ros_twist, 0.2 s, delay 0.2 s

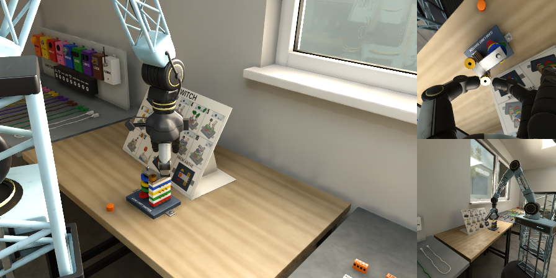R 248 -419 118, 0 0 -100, 95 -30 0, 23, tips 0 -24 158, 30 117 163, 0 22 160, -30 113 167. Camera -610 -166 636, 83 -37 -43, -39 -92 3

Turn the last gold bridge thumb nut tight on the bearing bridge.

twist: {linear: {x: -0.002, y: 0.003, z: 0.000}, angular: {x: 0.00, y: 0.00, z: 1.86}}
gripper: {position: 0.023}
thumb: {thumb_x: 0.000, thumb_y: 0.000, thumb_z: 0.000}
index: {index_x: 0.000, index_y: 0.000, index_z: 0.000}
middle: {middle_x: 0.000, middle_y: 0.000, middle_z: 0.000}
ring: {ring_x: 0.000, ring_y: 0.019, ring_z: -0.022}
